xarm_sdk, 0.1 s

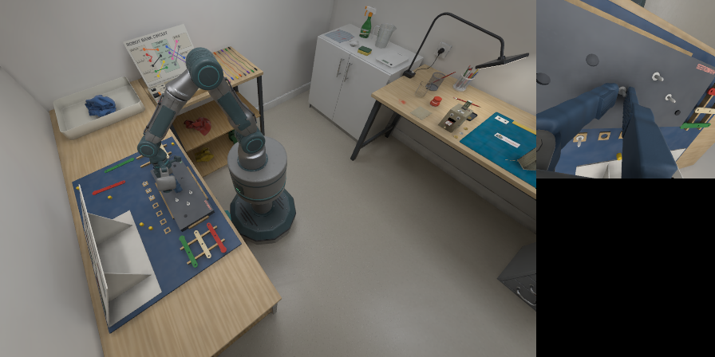R 447 3 886, 0 30 -95, 0 95 30, 13. Base. Camera 399 710 1778, -31 -47 -83, -82 58 -2
arm.set_servo_cartesian([446.8, 2.8, 885.7, 162.5, 0.0, 179.9])
arm.set_gripper_position(123)
base.move(0.0, 0.0, 0.0)

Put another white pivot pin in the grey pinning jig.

arm.set_servo_cartesian([447.1, 1.8, 894.5, 162.5, 0.1, 179.9])
base.move(0.1, 0.0, 0.0)
